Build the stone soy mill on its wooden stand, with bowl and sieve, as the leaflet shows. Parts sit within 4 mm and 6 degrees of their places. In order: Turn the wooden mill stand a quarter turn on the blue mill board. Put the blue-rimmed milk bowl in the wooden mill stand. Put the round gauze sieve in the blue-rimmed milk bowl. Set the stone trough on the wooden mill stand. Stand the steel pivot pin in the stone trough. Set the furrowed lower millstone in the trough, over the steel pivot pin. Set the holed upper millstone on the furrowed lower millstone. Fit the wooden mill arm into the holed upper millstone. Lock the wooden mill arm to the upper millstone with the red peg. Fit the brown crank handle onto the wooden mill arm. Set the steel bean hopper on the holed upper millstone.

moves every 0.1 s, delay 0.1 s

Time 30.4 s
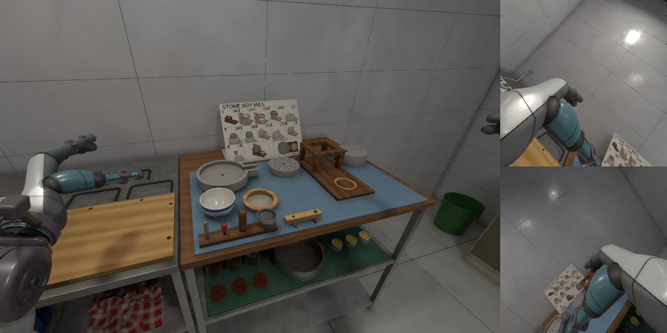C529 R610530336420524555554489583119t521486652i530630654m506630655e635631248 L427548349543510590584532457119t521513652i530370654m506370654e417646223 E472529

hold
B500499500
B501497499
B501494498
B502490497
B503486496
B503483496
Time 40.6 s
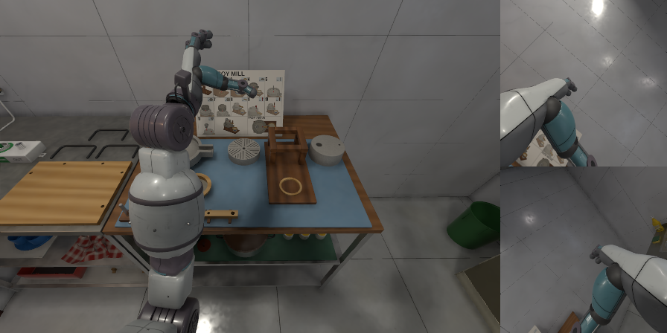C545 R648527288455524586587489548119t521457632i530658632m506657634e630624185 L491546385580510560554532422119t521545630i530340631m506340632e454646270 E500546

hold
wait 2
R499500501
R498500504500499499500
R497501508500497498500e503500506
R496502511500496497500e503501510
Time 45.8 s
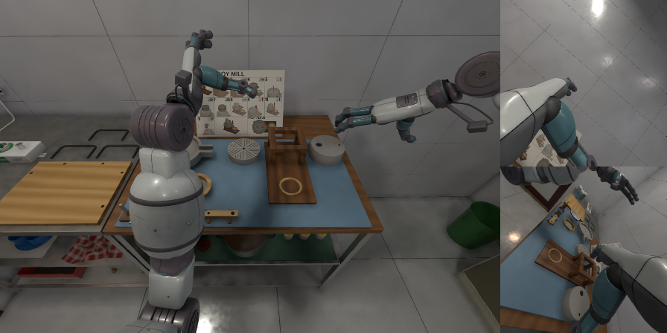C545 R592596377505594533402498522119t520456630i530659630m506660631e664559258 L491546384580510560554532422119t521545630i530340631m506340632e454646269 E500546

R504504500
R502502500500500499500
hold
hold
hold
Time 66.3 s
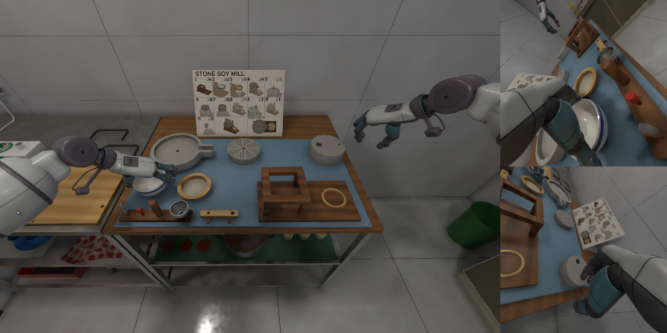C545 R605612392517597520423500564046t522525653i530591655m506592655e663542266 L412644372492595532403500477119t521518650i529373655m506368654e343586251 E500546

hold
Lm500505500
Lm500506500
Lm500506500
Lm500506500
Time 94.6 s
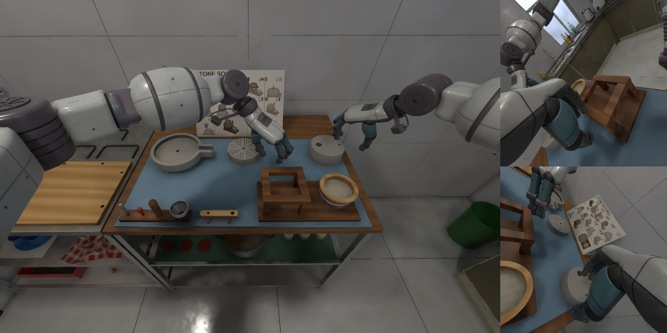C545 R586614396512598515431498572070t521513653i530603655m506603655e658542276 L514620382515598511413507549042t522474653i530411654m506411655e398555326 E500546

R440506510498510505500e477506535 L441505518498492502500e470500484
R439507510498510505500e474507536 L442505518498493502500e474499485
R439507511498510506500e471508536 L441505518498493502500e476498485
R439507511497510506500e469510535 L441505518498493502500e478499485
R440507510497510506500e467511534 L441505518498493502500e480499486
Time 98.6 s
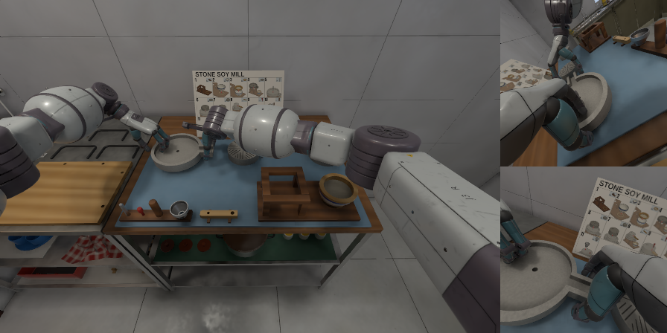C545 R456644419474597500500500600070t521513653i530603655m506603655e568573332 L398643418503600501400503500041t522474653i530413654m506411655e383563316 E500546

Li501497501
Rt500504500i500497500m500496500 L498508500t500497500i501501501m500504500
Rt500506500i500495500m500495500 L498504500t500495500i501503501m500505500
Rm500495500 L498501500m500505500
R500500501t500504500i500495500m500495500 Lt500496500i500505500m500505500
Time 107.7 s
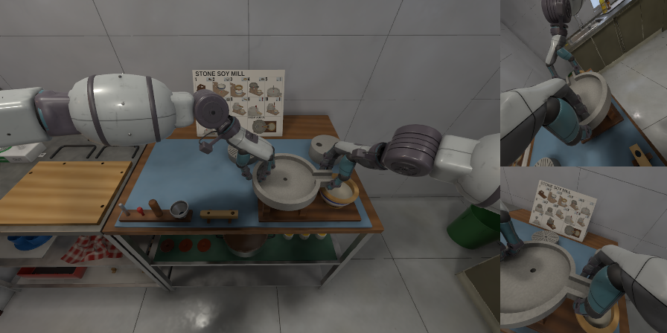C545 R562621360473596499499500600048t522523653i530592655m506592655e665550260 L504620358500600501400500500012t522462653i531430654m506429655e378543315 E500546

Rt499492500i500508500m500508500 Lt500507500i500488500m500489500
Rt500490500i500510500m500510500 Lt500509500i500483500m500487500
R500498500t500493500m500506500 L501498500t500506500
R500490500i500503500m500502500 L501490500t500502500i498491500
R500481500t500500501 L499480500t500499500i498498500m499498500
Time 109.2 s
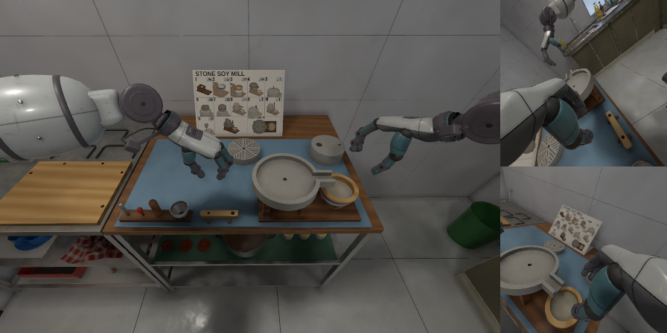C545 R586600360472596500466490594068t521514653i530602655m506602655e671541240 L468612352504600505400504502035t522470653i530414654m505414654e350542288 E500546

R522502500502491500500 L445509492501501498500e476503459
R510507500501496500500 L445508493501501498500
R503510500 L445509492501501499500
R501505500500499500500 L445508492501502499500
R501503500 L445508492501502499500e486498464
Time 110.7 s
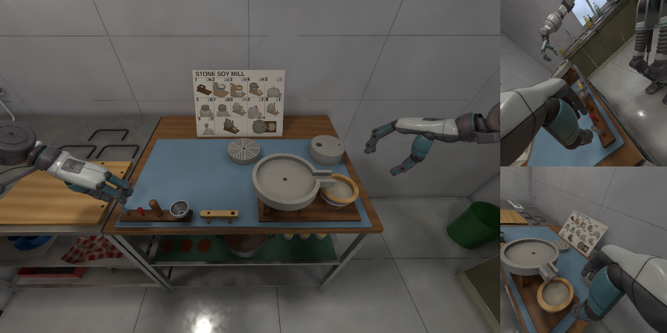C545 R597602360472596500452487587068t521514653i530602655m506602655e672541236 L398628342513599511401512508035t522470653i530415654m505414654e330545242 E500546

hold
hold
L500500500
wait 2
L501506500
L502513499
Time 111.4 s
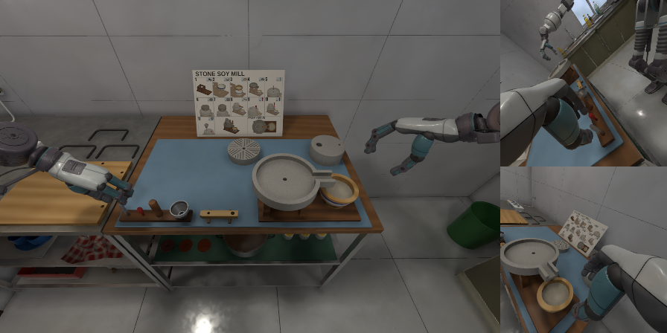C545 R597602360472596500452487587068t521514653i530602655m506602655e672541236 L398628342513599511401512508035t522470653i530415654m505414654e330545243 E500546

L503517499
L502517500501499500500
L501516500
L500514500e501500504
L500508500
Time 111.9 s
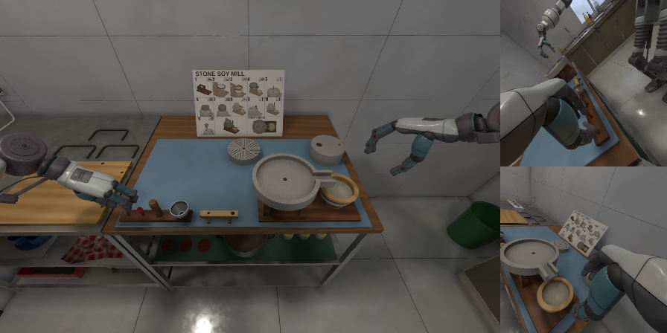C545 R597602360472596499452487587068t521514653i530602655m506602655e672541236 L399636341513599512401512507035t522470653i530415654m505414654e331547244 E500546

hold
hold
hold
Lt500499500m500502500
Lt500496500i500504500m500505500
hold
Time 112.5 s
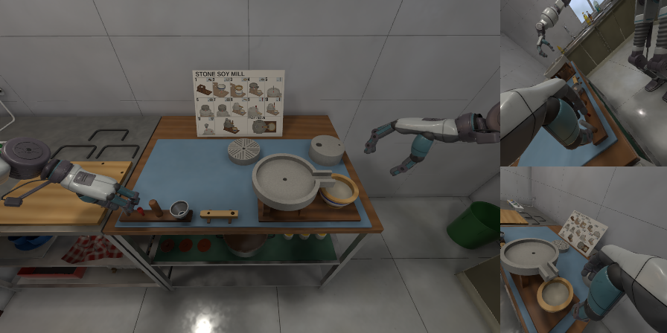C545 R597602360472596500452487587068t521514653i530602655m506602655e672541236 L399639341513598512401512507035t522470653i530415654m505415654e331547245 E500546

Lt499496500m500505500
Lt499496500i500504500m500505500
Lm500505500
Lt500496500i500504500m500505500
Lt500496500i500504500m500505500
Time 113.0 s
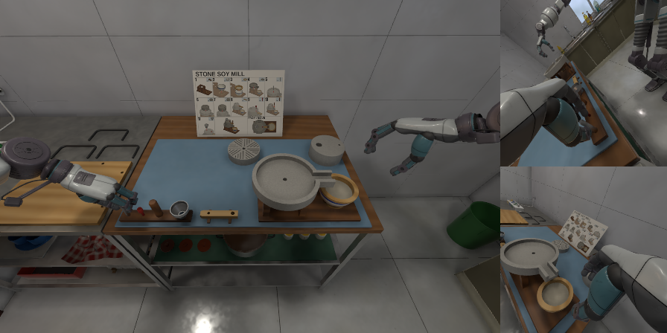C545 R597602360472596500452487587068t521514653i530602655m506602655e672541236 L399639341513598512401512507022t521464653i530421654m505423654e331547245 E500546

Lt500496500i500504500m500505500
Lt500496500i500504500m500505500
Lt500496500i500504500m500505500
Lt500496500i500504500m500505500
Lt500496500i500504500m500505500
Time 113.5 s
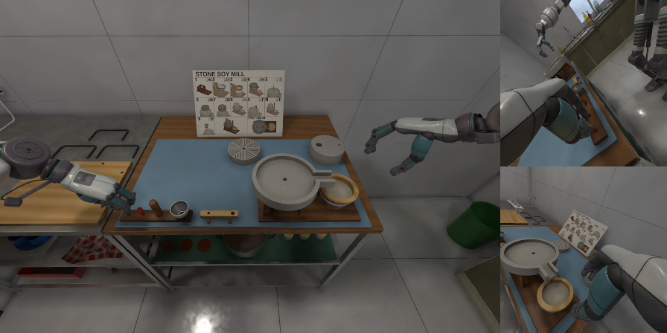C545 R597602360472596500452487587068t521514653i530602655m506602655e672541236 L399639341513598512401512507009t521458653i530426654m505431655e331547245 E500546

Lt500496500i500504500
Lt500499500i500501500m500501500
Lt501496499i500502499m500500499
Lt501494498i500503498m500501499
Li500504498
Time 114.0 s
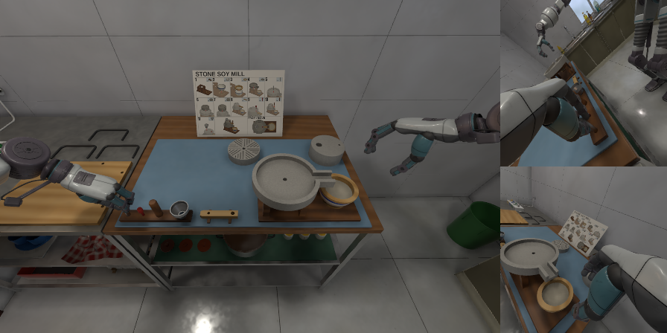C545 R597602360472596500452487587068t521514653i530602655m506602655e672541236 L399639341513598512401512507003t521455653i530429655m505435654e331547245 E500546

Lt501493498i500506498m501503499
hold
hold
L500489500t501495499i499504499m500501500
L501479500
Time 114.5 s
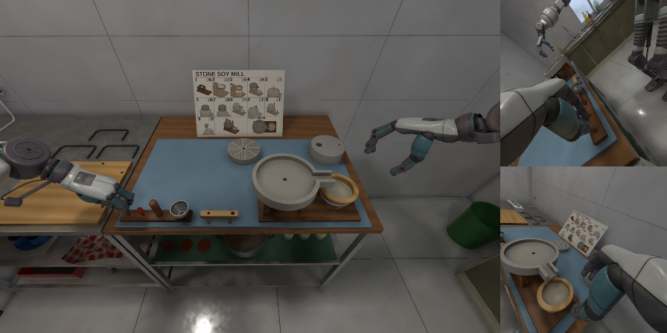C545 R597602360472596500452487587068t521514653i530602655m506602655e672541236 L399639341513598512401512507000t521454653i530430654m506437654e331547245 E500546

L504468500500501500500
L510464501
L521463503500502500500t501493498i500506498m500501499
L532467504500503500500t501492497m500502499
L539470505499504500500
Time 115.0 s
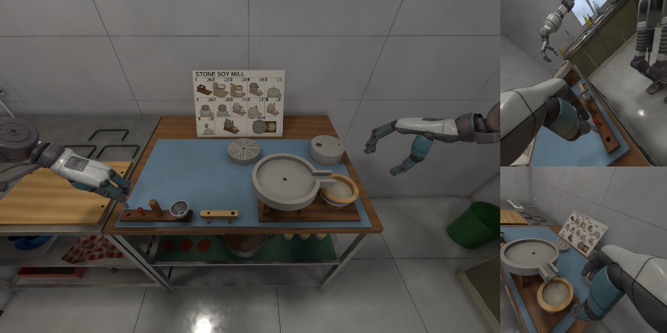C545 R597602360472596500452487587068t521514653i530602655m506602655e672541236 L403623342513598512401512509000t522454653i530430654m506437654e331544243 E500546

L542472505499505499500t501492497i500507498e506496524
L544478505500505499500t501492498
L546484506500504500500
L547489506500505500500
L548490506500505499500e513500534
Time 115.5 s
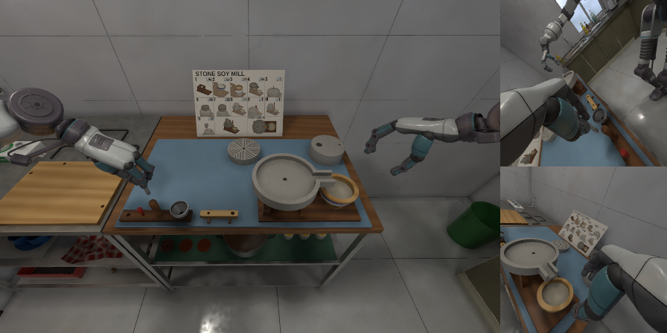C545 R597602360472596499452487587068t521514653i530602655m506602655e672541236 L425610345513599510402511516000t522453653i531430654m506437654e334543256 E500546

L549492506500505499500e515498536
L549492506500505500500
L549492505500505500500
L549491506501505499500
L549492506501505499500e522497537
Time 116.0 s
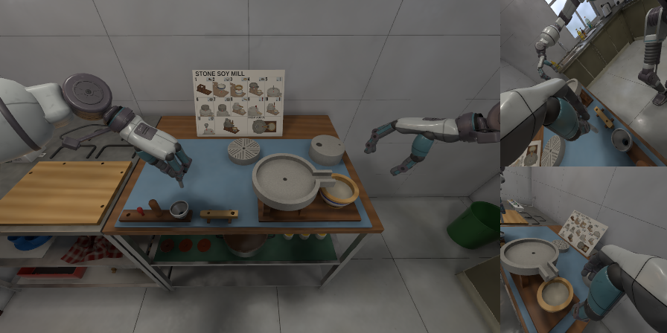C545 R597602360472596499452487587068t521514653i530602655m506602655e672541236 L451606348514599509404511526000t521453653i531430654m506437654e342543275 E500546

L548492506500505500500
L548491506500504500500
L549492506500504499500e529498536
L549492505500505499500e530496535
L549491506501505500500e532496535
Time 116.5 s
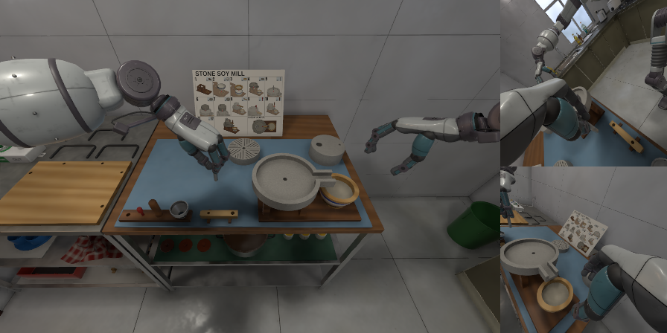C545 R597602360472596499452487587068t521514653i530602655m506602655e672541236 L476602351515599508407512534000t521453653i531430654m506437654e356542295 E500546

L549494505501505500500e534499534
L549494506500505499500e535499532
L548495506500505499500e538498531
L549497506500505500500e540500530
L549499506501505500500e541501528
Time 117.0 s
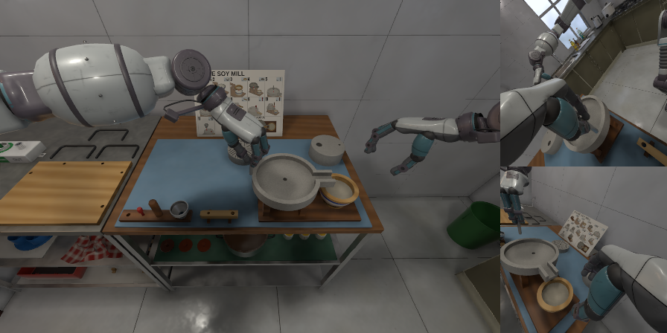C545 R597602360472596499452487587068t521514653i530602655m506602655e672541236 L502598354516599506410512542000t521453653i531430654m506437654e374541313 E500546

L549502505501505500500e541502526
L545505505501504499500e539504522
L539508505500503499500t502492498i499507498e535506518
L523511503500502499500
L509514500
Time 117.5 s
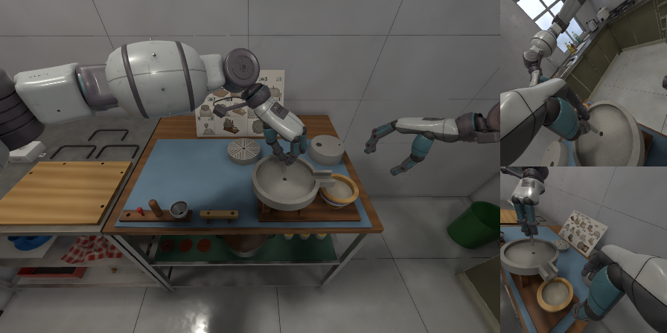C545 R597602360472596500452487587068t521514653i530602655m506602655e672541236 L526600358516599505414512550000t521453653i531430655m506437654e395542326 E500546

L501509500501500500500
L499505500
hold
L500502500
hold
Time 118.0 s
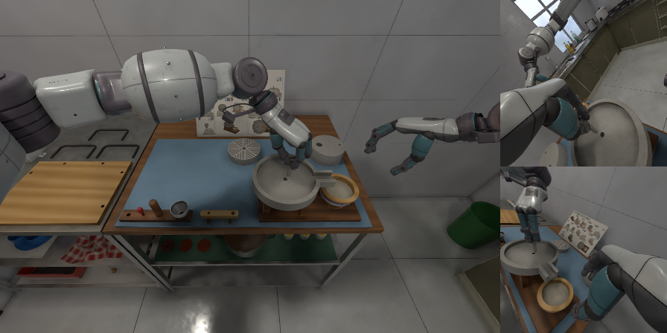C545 R597602360472596500452487587068t521514653i530602655m506602655e672541236 L529604358516599505414511550000t522453653i530430655m506437654e398545327 E500546

hold
hold
L496500502497500499500
L492501503494500498500
L492502504494500498500
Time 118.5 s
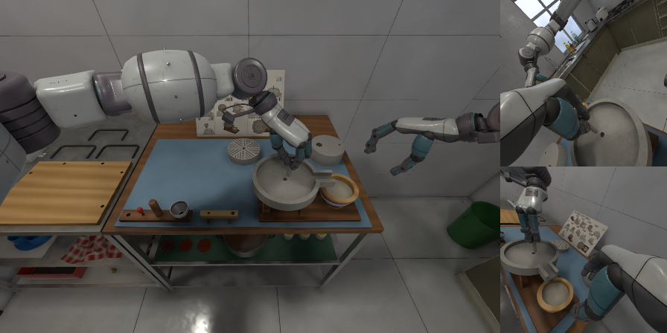C545 R597602360472596500452487587068t521514653i530602655m506602655e672541236 L528604358517599504414512550000t522453653i530430655m506437654e398545327 E500546

L496501503496500499500
L498501501
hold
L500500500500500500500
hold
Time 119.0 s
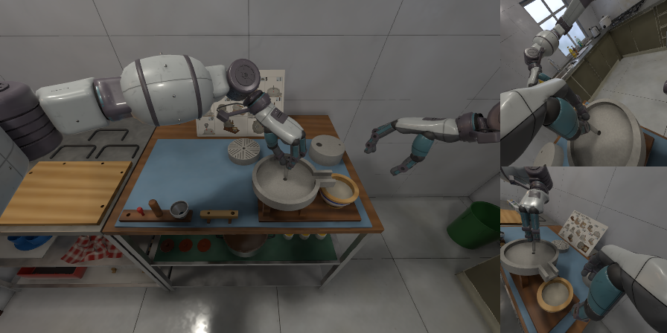C545 R597602360472596500452487587068t521514653i530602655m506602655e672541236 L526605359518598498415517549000t522453653i530430655m506437654e397548326 E500546

L500500500
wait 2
L500501500499500500500
L500502500
L500504500e501499500
L500506500e501499500
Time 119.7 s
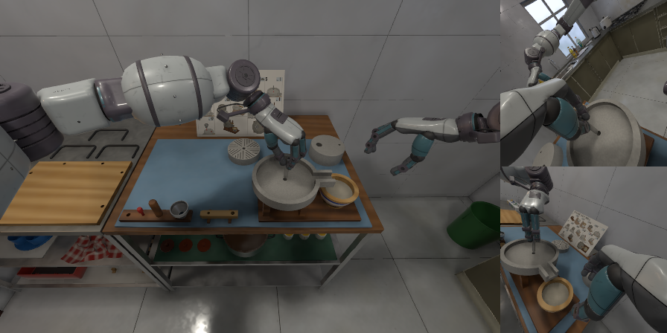C545 R597602360472596500452487587068t521514653i530602655m506602655e672541236 L526606359518598497415518549000t522453653i530430655m506437654e397549326 E500546

L500507500
L500509499
L500509500
L500510500
L500508500t503491497i499508497m500501500
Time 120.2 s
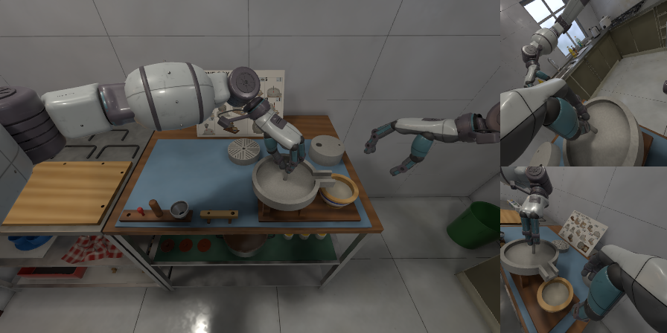C545 R597603360472596499452487587068t521514653i530602655m506602655e672541236 L526610359518598497415518549000t522453653i530430655m506437654e398551326 E500546

L500505500
hold
hold
L500499500
Lt501493498
hold
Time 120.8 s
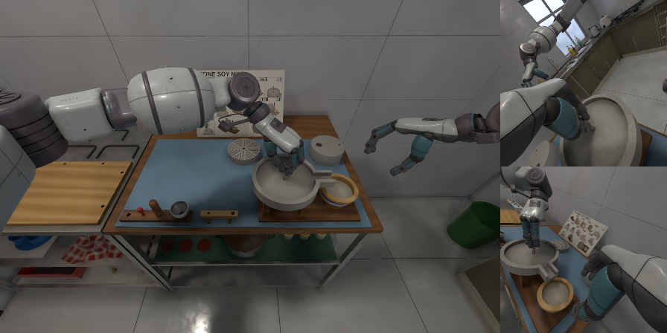C545 R597603360472596500452487587068t521514653i530602655m506602655e672541236 L526613359518598497415518549000t523452653i530431655m506437654e398552326 E500546

hold
Rt500496500i500503500m500504500 Lt500496499i500504499
Rt500493500i500507500m500507500 L500499500t500499500i500499500m500499500
Rt500490500i500510500m500510500 Lt500501500
Rt500489500i500511500m500511500 Li500499500m500499500
Rt500488500i500511500m500511500 Lt500501500m500499500
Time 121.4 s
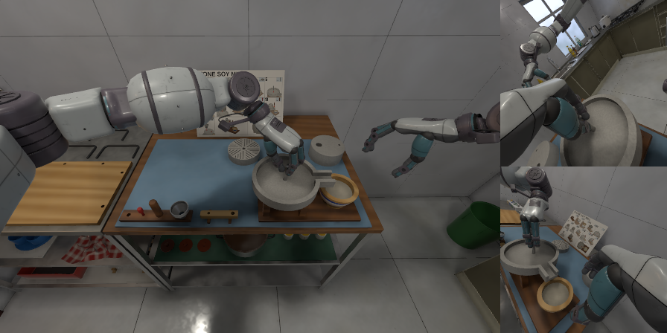C545 R597603360472596500452487587084t521506653i530611655m506611655e672541236 L526612359518598497415518549001t523453653i530429655m506436654e398552326 E500546

Rt500488500i500511500m500511500 Lt500501500i500499500m500498500
Rt500489500i499509500m500511500 Lt500505500i500495500m500494500
Rt500490498i500509498m500511499 Lt499509500i499491499m500488500
Rt500490497i500509497m500511498 Lt499512500i499489499m500483500
Rt500489495i500511495m500511496 L500498500t499512500i500489500m500484500
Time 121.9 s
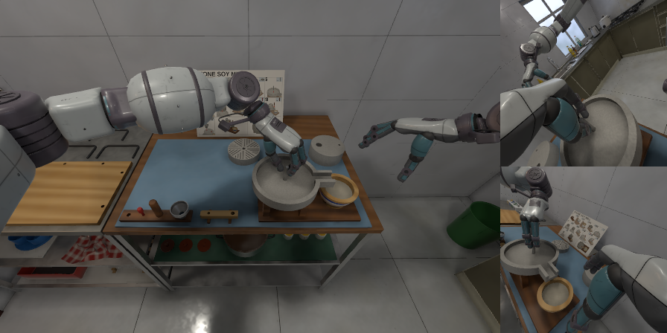C545 R597603360472596500452487587119t521488652i530627654m506629654e672541236 L526612359518598497415518549015t522460653i530422654m506427654e398552326 E500546

Rt500488494i500511494m500511494 L500490500t499512500i500490500m500487500
Rt500488493i500512492m500511493 L500481500t500512500i500490500m500490500e499488501
Rt498491494i500510493m500509493 L499472502499498500500t500512500i500490500m500490500e497483501
Rt497495496 L496470505498495500500t500512500i500490500m500489500e494483499
Rt501497498 L492479511497490499500t500512500i500489500m500489500e489489496
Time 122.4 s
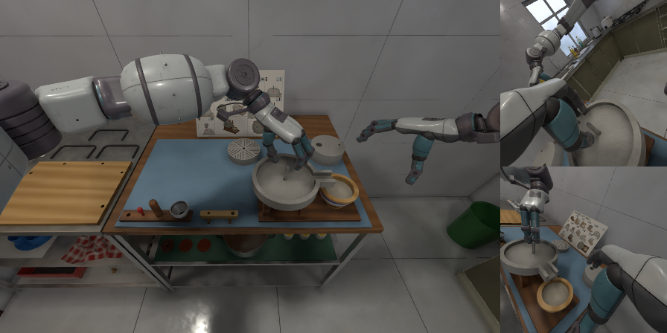C545 R597602360472596499452487587119t520472643i530644644m506645645e672541236 L526603359518598496414518547052t522478653i530405654m506407654e397548326 E500546

Rt502499499 L489492517496485499500t500511500i500489500m500489500
R498501501 L486506520494482499500t500511500i500489500m500489500
R496500503 L486509522494481499500t500511500i500489500m500489500
R488502508499502500500 L486512522494480499500t500512500i500489500m500489500e484502491
R478503514499504501500 L487512521494480499500t500512500i500489500m500489500e485499491
